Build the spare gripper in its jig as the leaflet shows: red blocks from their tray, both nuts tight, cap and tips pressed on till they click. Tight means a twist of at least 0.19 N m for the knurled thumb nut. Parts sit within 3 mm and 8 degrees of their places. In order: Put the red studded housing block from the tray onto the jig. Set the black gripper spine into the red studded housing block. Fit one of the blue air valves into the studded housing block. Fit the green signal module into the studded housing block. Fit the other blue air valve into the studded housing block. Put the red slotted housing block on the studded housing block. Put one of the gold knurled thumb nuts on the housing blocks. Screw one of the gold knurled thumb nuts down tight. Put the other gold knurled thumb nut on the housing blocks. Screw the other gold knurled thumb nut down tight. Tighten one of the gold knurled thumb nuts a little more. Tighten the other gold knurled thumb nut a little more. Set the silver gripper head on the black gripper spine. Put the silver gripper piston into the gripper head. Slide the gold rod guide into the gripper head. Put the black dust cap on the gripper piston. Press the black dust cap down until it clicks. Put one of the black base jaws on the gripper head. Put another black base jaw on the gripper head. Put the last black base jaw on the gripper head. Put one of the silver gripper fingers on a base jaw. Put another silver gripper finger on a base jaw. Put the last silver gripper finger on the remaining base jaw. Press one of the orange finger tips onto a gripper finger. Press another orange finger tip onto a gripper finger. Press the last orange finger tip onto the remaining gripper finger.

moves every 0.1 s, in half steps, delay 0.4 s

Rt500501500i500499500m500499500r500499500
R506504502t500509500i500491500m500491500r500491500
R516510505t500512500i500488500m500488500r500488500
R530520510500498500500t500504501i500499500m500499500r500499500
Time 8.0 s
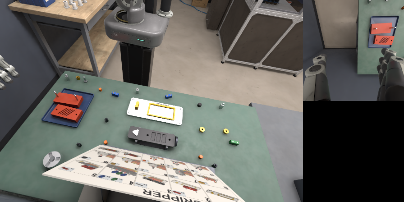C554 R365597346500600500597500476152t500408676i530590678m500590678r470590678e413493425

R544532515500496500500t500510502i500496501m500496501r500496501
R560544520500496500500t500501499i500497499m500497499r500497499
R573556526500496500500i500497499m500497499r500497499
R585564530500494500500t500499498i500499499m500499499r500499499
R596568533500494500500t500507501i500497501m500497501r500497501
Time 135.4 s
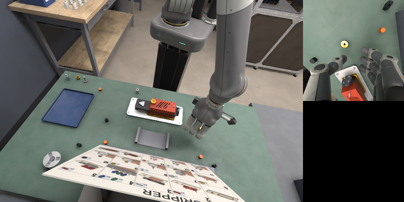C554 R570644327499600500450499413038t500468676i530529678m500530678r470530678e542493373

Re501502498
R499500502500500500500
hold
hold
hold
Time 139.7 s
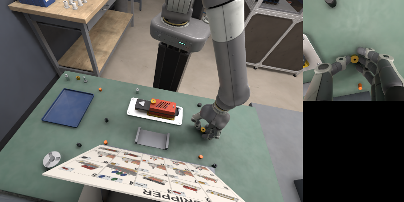C554 R578651328500600500588500453021t500481674i530517676m500525678r470517676e531504365

R455460523502462501500t500508498i500499500r500499500
R444454530502452501500t500507498
R433452535500444500500
R427454540500438500500m500487496
R424458540502436501500t500506498
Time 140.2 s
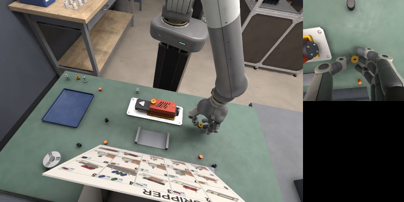C554 R569642333500600500597500477020t500481674i530515676m500525679r470516676e524497372

R429462537502440501500m500488496r500501500
R436466534502446501500t500505499i500501501r500501501
R448472529502456501500m500488497e459482551
R459478521502466501500
R470484513502476501500m500489497
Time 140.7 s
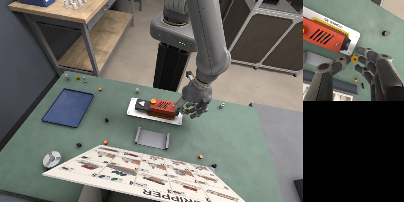C554 R552631342500600499596500529020t500481674i530515676m500524679r470515676e509486389

R483490510500484500500t500505498m500491497
R491496506500492500500i500501500r500501500
Rt500504499m500492498
Rt500503499
Rr500501500
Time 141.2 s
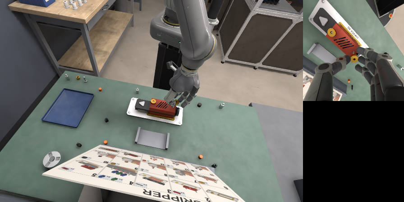C554 R542626348500600499582501557021t500480675i530516677m500524679r470516677e502482400

Rm500491497
hold
hold
R500502500
R500506500t500505498
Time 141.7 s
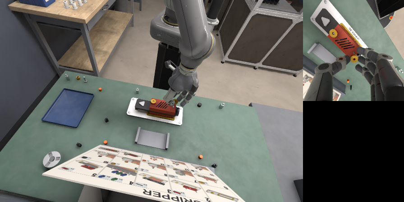C554 R541625348500600500582501557021t500479676i530517677m500523679r470518677e501482400

R500508500r500499500
R501510498t500506498
R503510500501500498500
R500510500
R497510500
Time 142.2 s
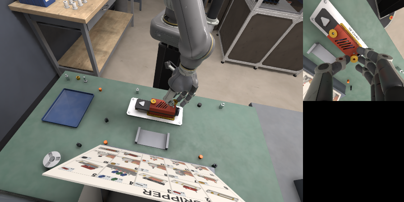C554 R541627348499600500582501557021t500479675i530517677m500523679r470518677e501483399

R500510500
R502510501
R502510501
R500510500
R500510500
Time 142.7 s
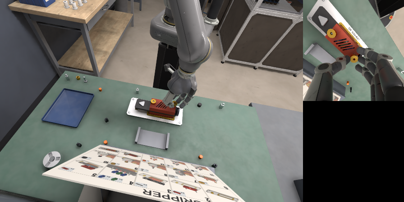C554 R541630348500600500582500557021t500479675i530517677m500523679r470517677e501485396

R500510500
R499510502
R500508500
hold
R500500500
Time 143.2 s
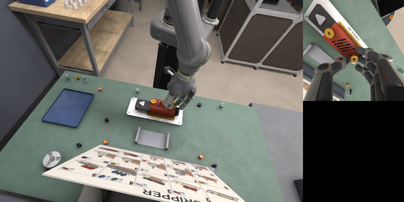C554 R541633348500600500582500557021t500479675i530517677m500523679r470517677e501486394

hold
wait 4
R500500500500534500500
R499500502500570500500
R500500503500590500500
R500500503500598500500
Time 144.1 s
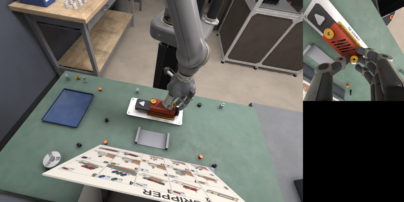C554 R541633348500600500584500554021t500479675i530517677m500523678r470517677e501486394

R499500502500604500500
R500500503500606500500
R502500501502608501500
R502500501502608501500e532490497
R502500501500608500500
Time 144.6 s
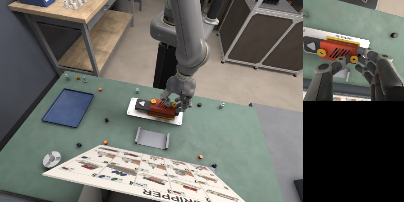C554 R541633348501600500597499477021t500479675i530517677m500523678r470517677e509482394

R502500501500606500500
R502500501500606500500
R502500501500608500500
R503500500500608500500
R503500500500608500500
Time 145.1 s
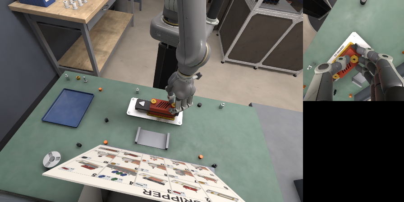C554 R541633349500600500520500402021t500478676i530517677m500523678r470517677e518479394

R503500500500606500500
R501500498500606500500
R501500498500606500500e531498499
R501500498500606500500
R501500498500608500500
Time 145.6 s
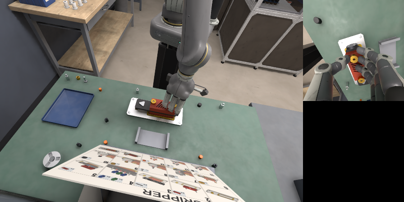C554 R542633349500600500433500425021t500479676i530517677m500523678r470517677e529477394

R501500498502608501500
R501500498502606501500
R498500499500606500500
R498500499500606500500e527500501
R498500499500606500500
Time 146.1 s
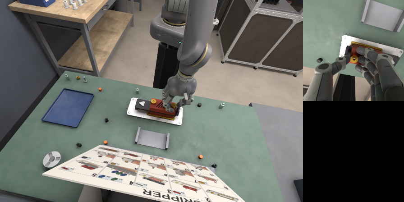C554 R542633348500600500402500519021t500479675i530517677m500523678r470517677e539476393

R498500499499596502500
R500500500499582502500
R500500500500548500500
R500500500500516500500
hold
